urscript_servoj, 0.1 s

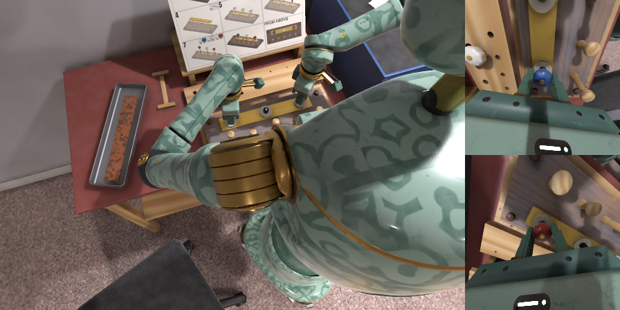R joints 88 14 -114 100 -125 78 21, 394 -30 67, 1 0 -100, -73 69 -1, 34. L joints 31 38 -44 116 94 -131 1, 377 208 67, 0 0 -100, -99 16 0, 33. Torso joints 368. Base. Camera -84 284 865, 38 -6 -92, -22 -98 -3
servoj([1.5421, 0.2436, -1.9888, 1.7389, -2.1858, 1.3661, 0.3751]) # right
rq_move(177) # right
servoj([0.5408, 0.6660, -0.7699, 2.0332, 1.6356, -2.2921, 0.0105]) # left
rq_move(178) # left
set_torso([0.368])
set_base([0.000, 0.000, 0.0000])

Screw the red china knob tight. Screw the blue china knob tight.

servoj([1.4865, 0.2718, -1.9222, 1.7442, -2.2479, 1.4404, 0.7806]) # right
rq_move(199) # right
servoj([0.5345, 0.6527, -0.7522, 2.0224, 1.6554, -2.3207, -0.4389]) # left
rq_move(255) # left
set_base([0.000, 0.000, -0.0001])
